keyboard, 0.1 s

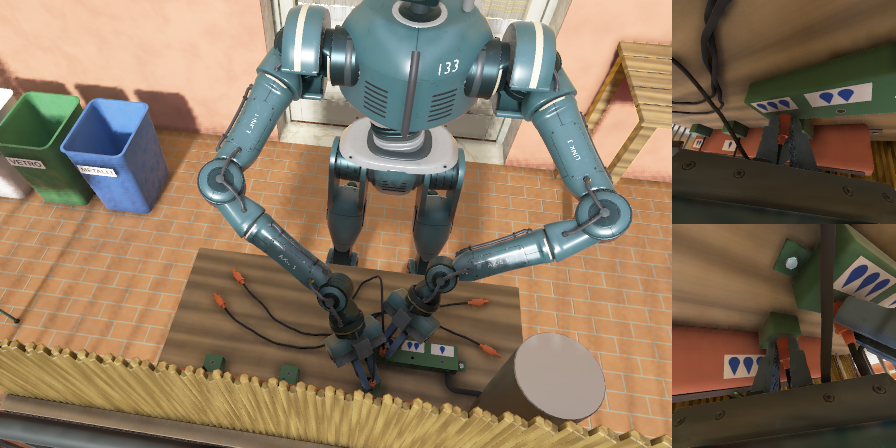R 67 995 310, 33 75 -57, 87 -1 49, 13. L 104 995 377, -50 75 -44, 67 0 -74, 13. Base. Camera 1043, 0 82 58, 100 0 0

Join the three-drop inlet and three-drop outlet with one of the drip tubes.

R> f1 z37 L> f1 z37
